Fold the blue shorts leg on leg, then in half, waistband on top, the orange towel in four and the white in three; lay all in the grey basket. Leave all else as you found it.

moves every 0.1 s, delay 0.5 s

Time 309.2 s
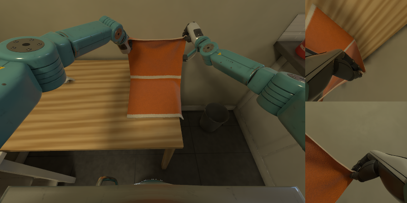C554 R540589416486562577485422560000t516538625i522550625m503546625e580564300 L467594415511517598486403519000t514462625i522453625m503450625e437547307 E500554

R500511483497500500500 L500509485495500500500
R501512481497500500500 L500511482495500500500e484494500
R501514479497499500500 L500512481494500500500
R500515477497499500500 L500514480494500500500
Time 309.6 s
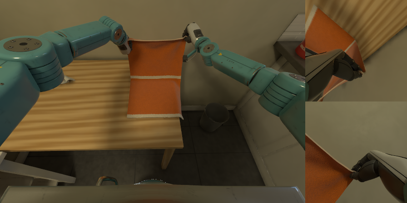C554 R540590414486563577485422561000t516538625i522550625m503546625e581564299 L467595413511519597486403521000t514462625i522453625m503450625e436547307 E500554

R500516476496500500500 L501514479494500500500
R500516476497500500500 L500515478495500500500
R501517476497500500500e513503490 L500515478495500500500
R501518476497500500500e512502491 L500516477494500500500
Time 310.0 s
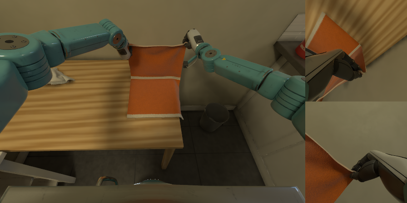C554 R540594407486566574485425564000t516538625i522550625m503546625e588564296 L467600406511526596486405528000t514462625i522453625m503450625e430545307 E500554

R500517476497500500500 L501516478494500500500
R500518476497500500500 L501517479494501500500
R500517478497500500500 L500516480495500500500
R500518479497500500500 L500516480495500500500
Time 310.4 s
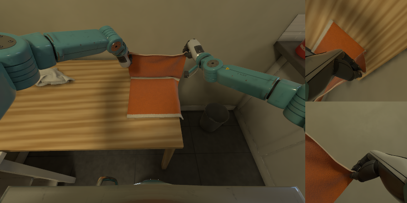C554 R540602396486569571485428568000t516538625i522550625m503546625e594566292 L467606397511534594486407535000t514462625i522453625m503450625e424545306 E500554

R501517480497500500500 L500516481494500500500
R501517481 L500516483495500500500
R500518482 L501516484496500500500
R500519482e504508492 L501517483497500500500
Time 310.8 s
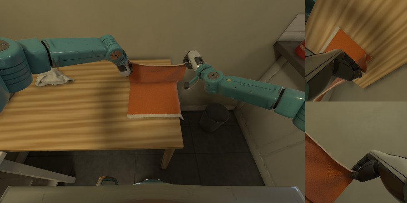C554 R541609386486572568485431571000t516538625i522550625m503546625e599568288 L467613388511541590486411543000t514462625i522453625m503450625e419546305 E500554

R500520481e503507492 L500518483497500500500e496504498
R500521481 L500518483496500500500e497504498
R500522481 L500518483496500499500e497505498
R501522481 L500519482497500499500
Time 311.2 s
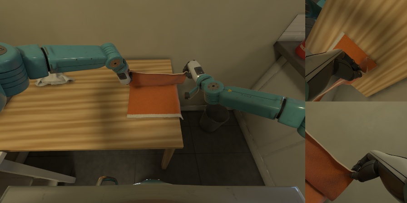C554 R541617378486574565485433573000t516538625i522550625m503546625e602571284 L467620380511548587486414549000t514462625i522453625m503450625e417548304 E500554

R500522481 L500519483497500500500
R500522482 L500520483497500500500
R501521483 L501519484497500500500
R501521484 L501518485496500500500
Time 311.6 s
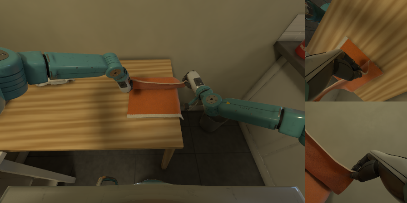C554 R541626369486574565485433573000t516538625i522550625m503546625e603576279 L467629372511552584485417553000t514462625i522453625m503450625e415550303 E500554

R500520484 L500517486496500500500
R500519485 L500516487497500500500
R500518486e498506496 L500515488497500500500
R500516488 L500513490497500500500
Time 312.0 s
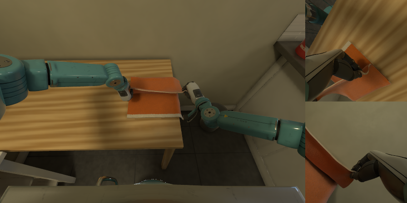C554 R541636361486574565485433573000t516538625i522550625m503546625e603581274 L467637365511556582485419557000t514462625i522453625m503450625e414554302 E500554

R500513491 L500512491497500500500
R501511492 L500510493497500500500
R501509494 L500507494497500500500
R500505496 L500504497
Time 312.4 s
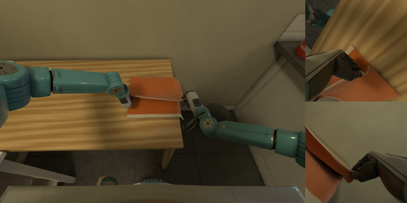C554 R541643355486574565485433573000t516538625i522550625m503546625e603584272 L468644360511559580485422560000t514462625i522453625m503450625e414557301 E500554

hold
R500500500
hold
hold
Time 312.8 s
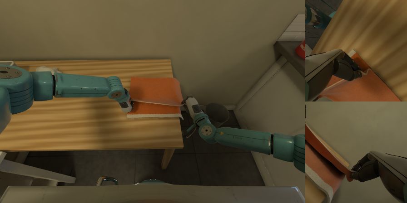C554 R541648351486574565485433573000t516538625i522550625m503546625e601587270 L468648356511563577485424564000t514462625i522453625m503450625e414559301 E500554

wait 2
R500502499 L500501497
R500504497 L500502494
R500505496 L499504492
R500506495 L499505490
R499507495 L500506489
R499508494 L499505488
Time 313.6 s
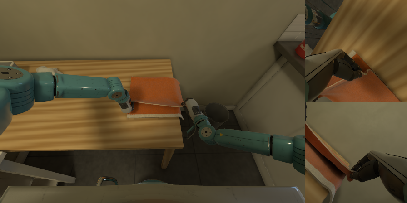C554 R541649351486574565485433573000t516538625i522550625m503546625e601587270 L468649356511563577485425564000t514462625i522453625m503450625e414560301 E500554

R500508494 L499505488
R500508494 L499506488
R500508495 L500506489
R500507495 L500505490e499500499
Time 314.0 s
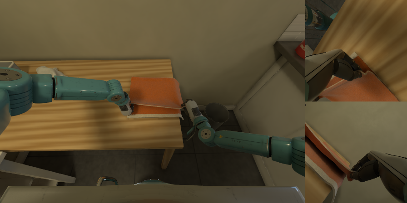C554 R541651349486574565485433573000t516538625i522550625m503546625e601588269 L468650352511563577485425564000t514462625i522453625m503450625e413561300 E500554

R499505496 L499504491
R499504497 L499502494
R500503498 L499502496499500500500
hold
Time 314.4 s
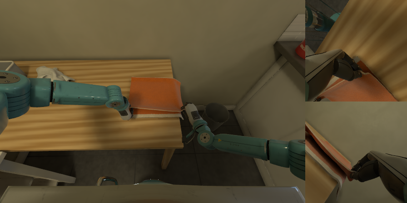C554 R541654347486574565485433573000t516538625i522550625m503546625e600590268 L467653347511563577485425564000t514462625i522453625m503450625e411562299 E500554

hold
hold
hold
hold
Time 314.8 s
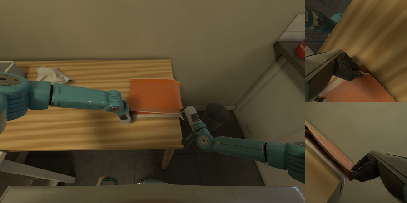C554 R541657345486574565485433573000t516538625i522550625m503546625e598591267 L467655344511563577485425564000t514462625i522453625m503450625e411563298 E500554

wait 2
L500500498
R500501500 L500500497
R500502499 L499501495
R500502499 L499501495
L499500495
R500501500 L499500496
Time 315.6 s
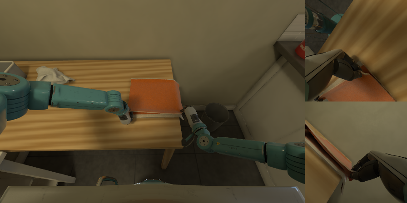C554 R541657345486574565485433573000t516538625i522550625m503546625e598591267 L467655343511564576485425565000t514462625i522453625m503450625e411563298 E500554

hold
R500501500
L500500500
hold
